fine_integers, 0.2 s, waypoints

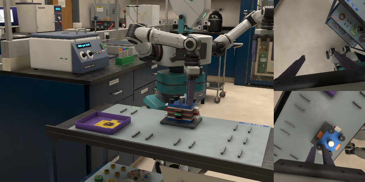R 541 -253 122, 0 0 -100, -92 38 0, 24. L 336 355 256, 0 0 -100, 0 -100 0, 128. Base. Camera 1742 -1033 521, -89 39 -24, 40 92 1
54102,-25290,12179,17429,-26109,43,2363,33597,35532,25570,-31413,2,-11,12800,0,0,0

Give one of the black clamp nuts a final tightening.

54115,-25296,12185,17336,-26174,46,3364,33594,35531,25570,-31414,2,-10,12800,-6,-2,-3
